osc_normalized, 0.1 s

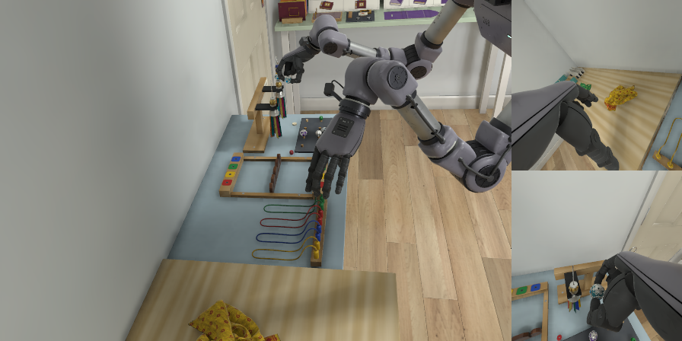R 560 -412 235, 30 28 -91, 59 -81 -5, 11, tips 15 27 108, 22 62 109, 5 45 63, -12 43 56, -28 40 51. L 560 266 330, 9 0 -100, -67 -74 -7, 96, tips 15 12 123, 26 -105 124, 5 -106 125, -16 -106 122, -40 -102 103. Base. Camera 711 1066 934, 0 -82 -58, -99 8 -11

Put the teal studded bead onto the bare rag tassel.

[0.072, 0.004, 0.063, 0.000, 0.000, 0.000, 1.00, 0.000, 0.000, 0.000, 0.000, 0.000, 0.000, 0.000, 0.000, 0.000, 0.000, 0.000, 0.000, 0.000, 0.000, 0.000, 0.000, 0.000, 0.000, 0.000, 0.000, 0.000, -1.00, 0.000, 0.000, 0.000, 0.000, 0.000, 0.000, 0.000, 0.000, 0.000, 0.000, 0.000, 0.000, 0.000, 0.000, 0.000, 0.000, 0.000, 0.000]
